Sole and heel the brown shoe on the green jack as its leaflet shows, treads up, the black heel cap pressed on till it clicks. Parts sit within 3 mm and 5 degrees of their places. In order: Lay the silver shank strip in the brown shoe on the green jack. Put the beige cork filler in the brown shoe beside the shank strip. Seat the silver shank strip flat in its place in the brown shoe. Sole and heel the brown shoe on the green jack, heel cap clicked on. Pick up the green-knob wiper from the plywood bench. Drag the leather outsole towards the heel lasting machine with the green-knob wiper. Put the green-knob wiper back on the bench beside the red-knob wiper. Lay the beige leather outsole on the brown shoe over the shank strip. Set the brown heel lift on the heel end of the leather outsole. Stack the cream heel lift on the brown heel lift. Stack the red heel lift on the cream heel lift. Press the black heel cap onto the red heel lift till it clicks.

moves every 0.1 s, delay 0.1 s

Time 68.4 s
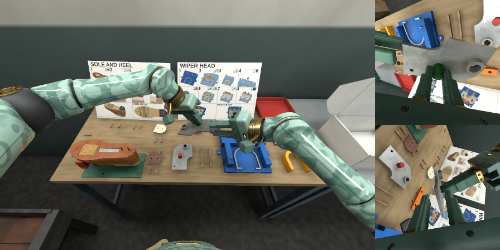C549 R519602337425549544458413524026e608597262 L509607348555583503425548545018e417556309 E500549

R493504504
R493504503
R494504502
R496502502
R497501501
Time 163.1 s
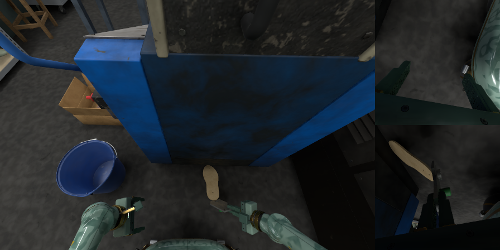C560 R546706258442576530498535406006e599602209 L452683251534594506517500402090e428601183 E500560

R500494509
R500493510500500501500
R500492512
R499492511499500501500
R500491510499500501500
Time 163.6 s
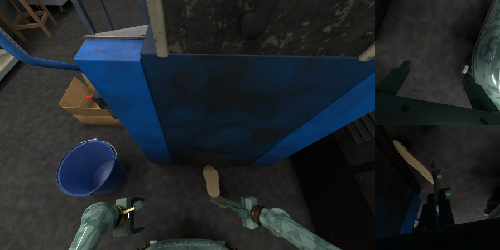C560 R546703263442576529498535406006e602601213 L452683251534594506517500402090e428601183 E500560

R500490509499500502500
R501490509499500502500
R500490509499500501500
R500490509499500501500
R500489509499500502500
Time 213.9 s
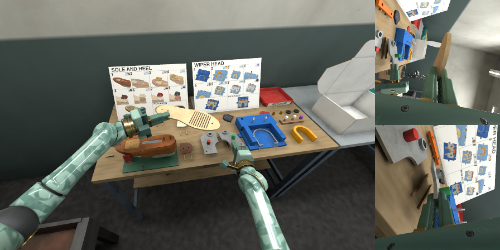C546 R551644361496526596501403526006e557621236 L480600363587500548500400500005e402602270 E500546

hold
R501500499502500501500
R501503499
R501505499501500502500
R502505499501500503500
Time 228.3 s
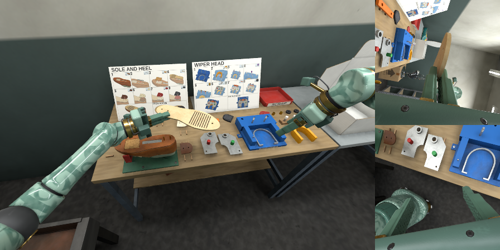C546 R583600345467592523576511564083e630556266 L480599363587500548500400500005e402602271 E500546

B504493517
B507487530
R501501501 B509483541
B512479551
B514475559
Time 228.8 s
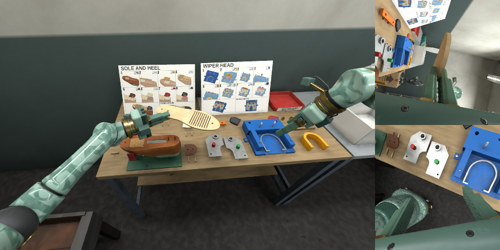C546 R583600345467592523576511564083e630556266 L480599363587500548500400500005e401602271 E500546

B516472566
B517470571
B518469575
B518469575
B518469574
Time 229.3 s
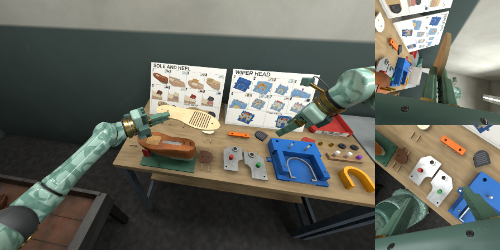C546 R583600345467592523576511564083e630556271 L480599363587500548500400500005e402602269 E500546

B517471570
B515473565
B513476557
B511479548
B509484537
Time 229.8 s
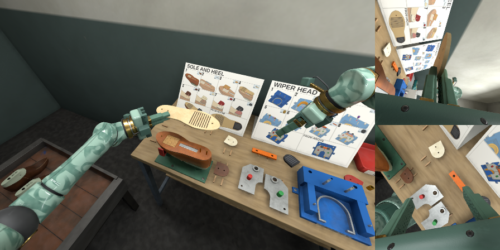C546 R583600345467592522576511564083e630556270 L480600363587500548500400500005e402602269 E500546

B506489525
B503494513
hold
hold
hold
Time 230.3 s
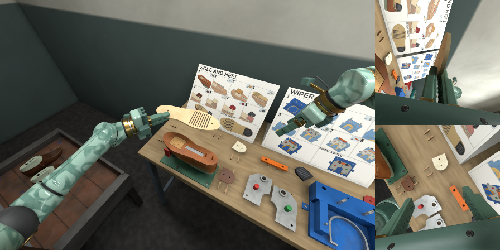C546 R583600345467592523576511564083e630556266 L480599363587500548500400500005e401602271 E500546

hold
R500499500 L502499499
R500498499 L505499498500501500500
R500496499 L509499497500502500500
R500495500 L513500496500502500500
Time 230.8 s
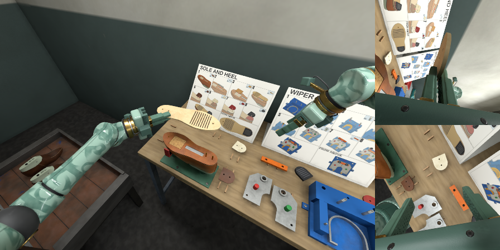C546 R583600345467592523576511564083e630556266 L481599362588500548500400500005e402602271 E500546

R500494500 L518499494500503500500
R500492499 L522499493500504500500
R499491499 L524500492500504499500
R498491500 L524500492500504499500
R495491499500499499500 L525499492500505500500
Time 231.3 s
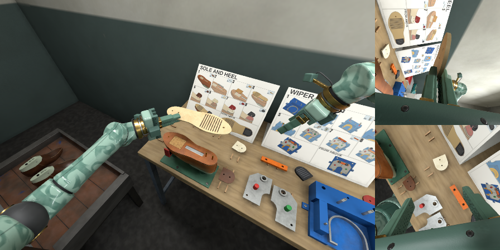C546 R583597345467592523576511564083e630555267 L490599360590500543500400500005e406603273 E500546

R492491498500498498500 L525499493500505500500
R487491497499497498500 L525500492500504500500
R482490496499497497500 L524500492500504500500
R479489496499496496500 L524499492500504500500
R478489495499495496500 L524499492500504500500
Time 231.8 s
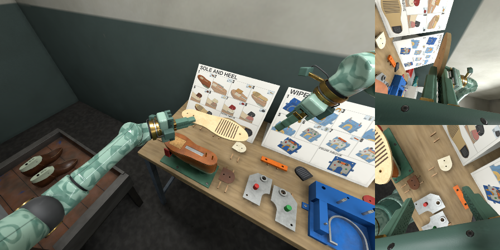C546 R577591344470593521574509567083e628553270 L506600355594500535500400500005e413604277 E500546

R477489495499495496500 L525499492500505500500
R476489495499496496500 L525499492500505500500
R476489495499496495500 L525499492500504500500
R476489495499495495500 L525499492500504499500
R477490495499495496500 L523500493500504499500
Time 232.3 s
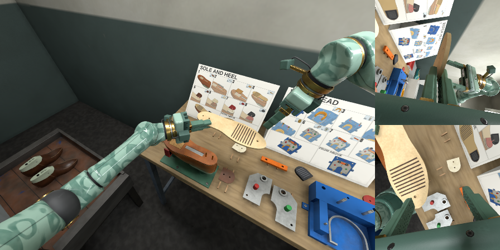C546 R564585342476596517569504573083e623551279 L520599351596500526500400500005e421604281 E500546

R478490496499496496500 L522500493500504500500
R478492498499496497500 L519499494500503500500
R479494500499496497500 L514499495500502500500
R481497502 L510499496500502500500
R483500504500499499500 L506499498
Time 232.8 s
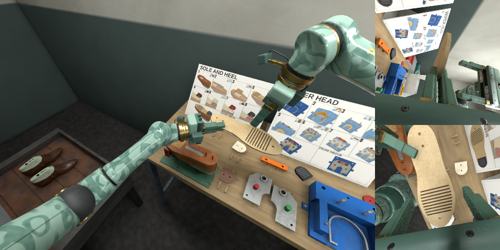C546 R552581340482598513562501578083e616548289 L531600348598500520500400500005e429604283 E500546

R486504506500499499500 L503500499
R487505508
R489504508
R492504506
R495503503
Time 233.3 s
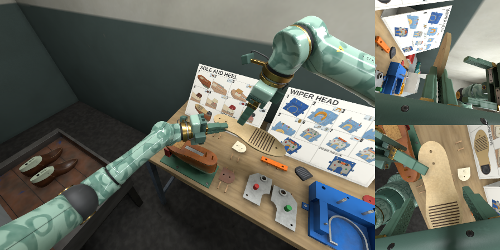C546 R544582344484598513561500579083e609548295 L533600348598500519500400500005e431603284 E500546

R497502501
hold
hold
R500499500
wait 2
R499503500
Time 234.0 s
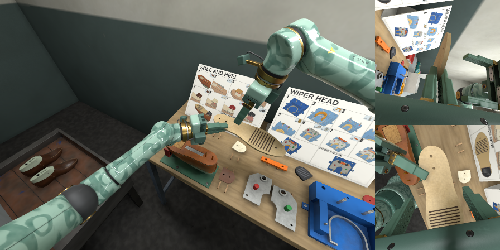C546 R543584345484598513561500579083e608549296 L533600348598500519500400500005e431603284 E500546

R499507500500499501500
R499512500
R499517501501498501500
R498520502
R498520502501498501500
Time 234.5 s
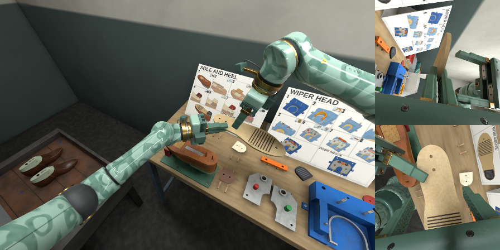C546 R542590346482598513560500580083e608552295 L533600348598500519500400500005e431603284 E500546

R498518501
R499514501
R499511501
R498508501
R498505500
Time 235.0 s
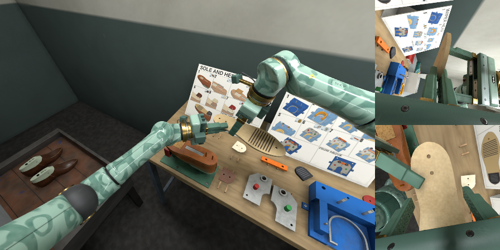C546 R541599347481597513558500581083e608557295 L533600348598500519500400500005e431603284 E500546

R499503500
hold
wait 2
R499500499
R499500499500500500460
R500500499500500500460
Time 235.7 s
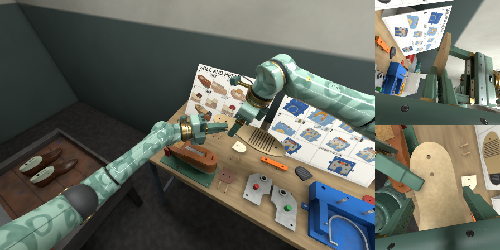C546 R541600347481597513558500581083e607558295 L533600348598500519500400500005e431603284 E500546

R500500499500500500460
R500500499500500500490
R500500499500500500490
R500500499500500500490
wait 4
L499499500500500500517
hold
hold
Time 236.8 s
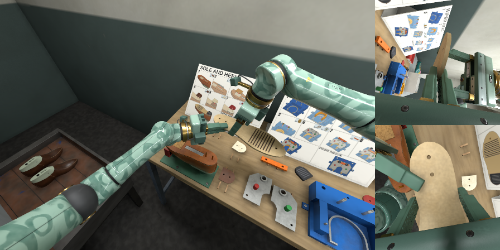C546 R541600347481597514559500581069e608558295 L533600348598500519500400500006e431603284 E500546

R500499500 L500499499
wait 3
L499500499
L496500499
L493500498
L490500497
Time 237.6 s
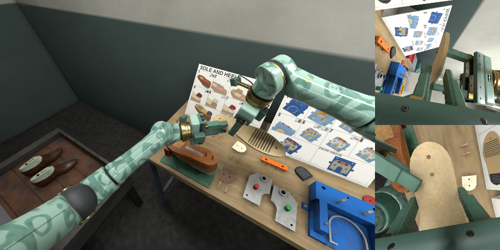C546 R541600347481597513559500581069e607558295 L532599348598500519500400500022e430603284 E500546

L487499496e486499498
L484498496
L480496496
L477496496
L476495497499498501500
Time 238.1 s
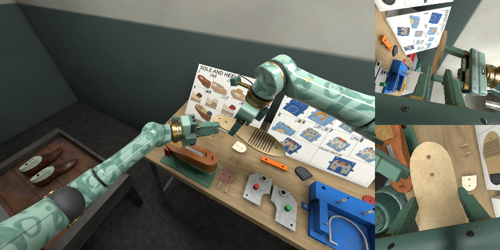C546 R541600347481597513559500581069e608558295 L524599346598500519500400500022e422603282 E500546

L476496499499496503500
L478498502498493504500
L481499505497491505500
L482499506497489507500
L482500507497489507500
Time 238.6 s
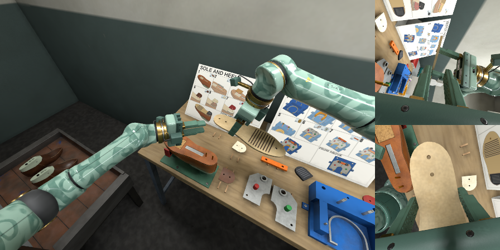C546 R541600347481597513559500581069e608558295 L512597347596507529506400504022e408599280 E500546

L482500507497489506500
L483500506496488507500
R500499500500502500500 L484499506496488507500
R500499500500504500500 L483499508497488507500
R500500499500506500500 L482499508497488507500
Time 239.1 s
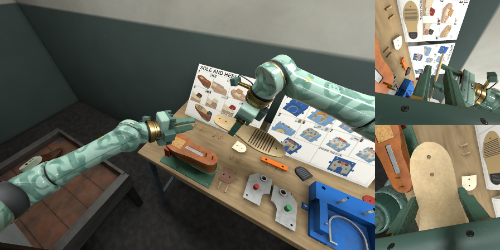C546 R541600347481597514560500580069e608558295 L502597350586522547518402513022e398592280 E500546

R500501500500508500500 L481499508497488507500
R500501500500511500500 L481500507497488506500
R500501500500513500500 L479501506497487505500
R500501500500513499500 L475501506498487504500
R500501500500514499500 L471502507498487503500e494503490
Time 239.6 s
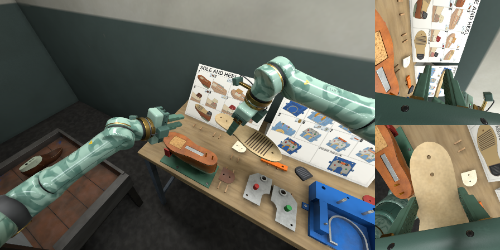C546 R541601347483597517573501568069e607559295 L492597354570534563525406524022e399597275 E500546

R500501500500514500500 L468503507498487502500
R500501500500514500500 L465504507499486501500
R500501500500514499500 L464505506500486501500
R500501500500514499500 L464505506500486500500
R500501500500514500500 L464505506500486500500
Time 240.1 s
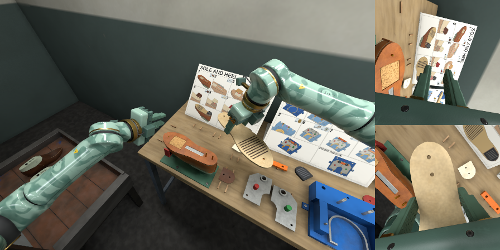C546 R541602348489597520589500546069e606560295 L473600358551539577521408532022e396600268 E500546

R500501499500514500500 L463505507500486500500
R499501500500514500500 L463504506499486500500e496503488
R499501500500514500500e496497503 L463505506499486501500e496502489
R499501500500513500500 L464505506500486501500e499504489
R499501500500513500500e496495504 L465504505500486500500
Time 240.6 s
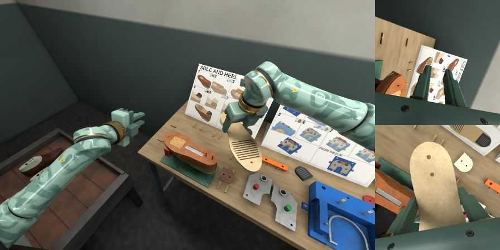C546 R541603348495597522598500520069e604561297 L453603361529540587512408538022e393602260 E500546

R499501499500514499500e496492505 L468504504500488500500
R499500500500514499500e496491505 L472504504500490501500
R499501500500514500500e496492505 L480503503499492501500
R499501500500514500500 L489501502500495500500
R499501499500514500500e495495504
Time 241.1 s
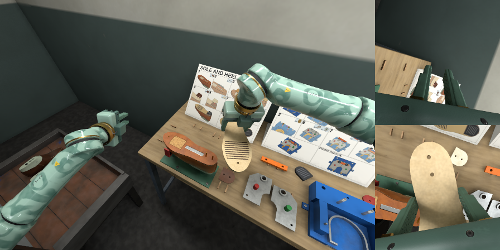C546 R540604348501597523600500494069e602557299 L437605363510541591505409541022e393603256 E500546

R498501499500514500500e495493504 L499499499
R498501499500514500500
R498501500500513500500e494495505
R498501500500514500500
R498500500500514500500e493494505
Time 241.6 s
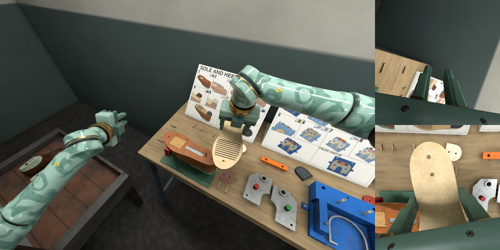C546 R539605348507597522595500467069e599555301 L435605364508540591504409540022e393603255 E500546

R497501499500514500500
R497501499500514500500e493493505
R497501499499514500500
R497501499499513500500
R497501499500513500500e493497504
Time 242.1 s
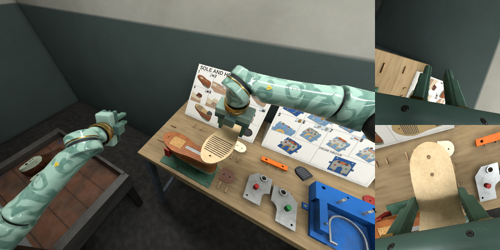C546 R538606348513597518582500443069e595552304 L435605364508540591504409540022e393603255 E500546

R497501499500514500500
R497500499500514500500e492496504
R497501499500514500500
R497501500500514500500
R496502499500514500500e493499503
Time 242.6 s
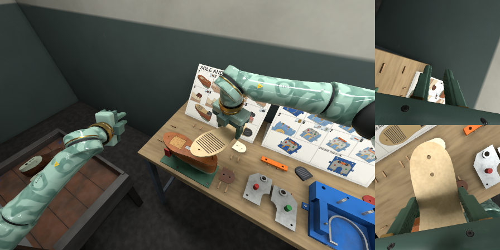C546 R536607348517597514564500423069e591551306 L435605364508540591504408540022e393603255 E500546

R496501499500514500500e492495504
R496500499500513500500e493497503
R496501499500514500500
R495501499500514500500
R495502500500514500500
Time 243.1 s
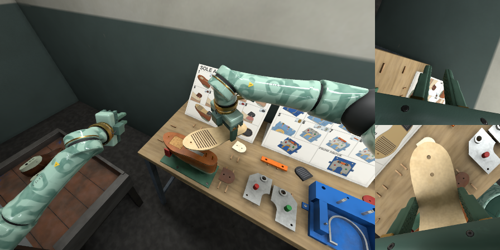C546 R534608348521597509541500409069e586550308 L435605364508540591504408540022e393603256 E500546

R495502500500513500500
R496502499500514500500e494499502
R495502499501514500500e493497503
R495502499500513500500e493500502
R495502499500514500500e492503502
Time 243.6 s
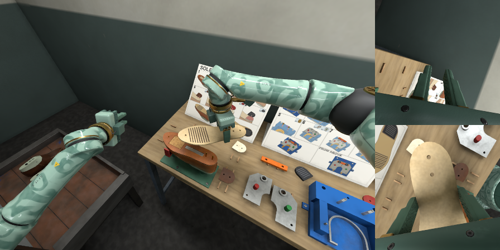C546 R531609347522597503514500401069e582551309 L435605364508540591504409540022e393603255 E500546

R494503499500514501500
R494503499500514501500
R495503499500514500500
R494503499500513500500
R494503500501513500500
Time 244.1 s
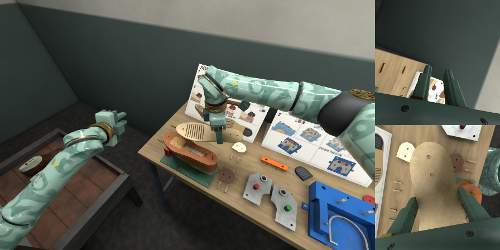C546 R528611347522598497487500401069e578553310 L435605364508540591504409540022e393603255 E500546

R494503499501514500500
R494503499500513500500e493499502
R494504500500512500500e493498502
R495504500500511500500
R496504499500508500500
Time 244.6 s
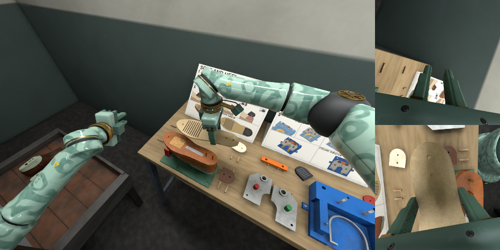C546 R525613347521598492462500407069e574554311 L435605364508540591504409540022e393603255 E500546

R497503499500505500500
R498503500500504501500
R499502500
R500501500
R501501499
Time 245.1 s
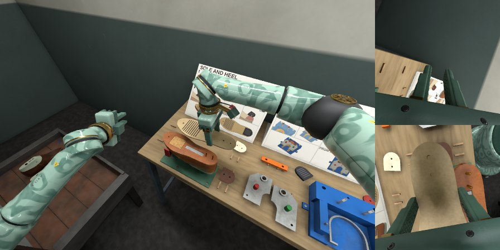C546 R523615347519598489453499412069e572556311 L435605364508540591504408540022e393603255 E500546

hold
hold
R500499500
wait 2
R498499499
R496499498
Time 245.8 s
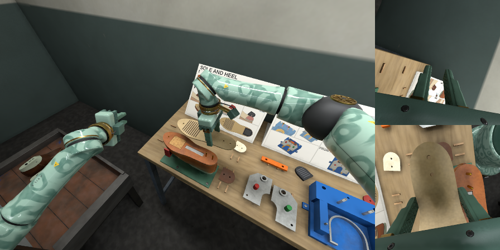C546 R523616347519598489453499412069e572556311 L435605364508540591504408540022e393603255 E500546

R494500496501500500500
R492501494
R489501493
R486500493501500500500
R486500493
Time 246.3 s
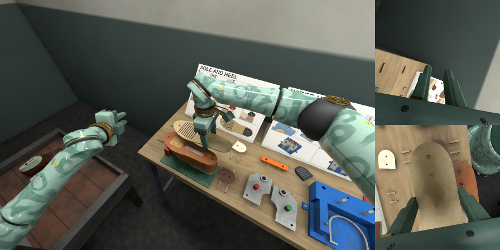C546 R519616345519598490453500412069e570557311 L435605364508540591504409540022e393603255 E500546

R486501492
R486501492501500500500
R486501492
R487501492
R488501493
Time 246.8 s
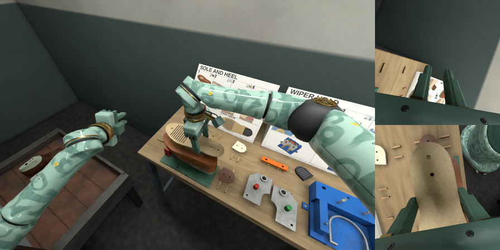C546 R511617340519598492453502412069e565558311 L435605364508540591504408540022e393603256 E500546

R490502494501501500500
R493503496
R496503497
R499503498
R500502499
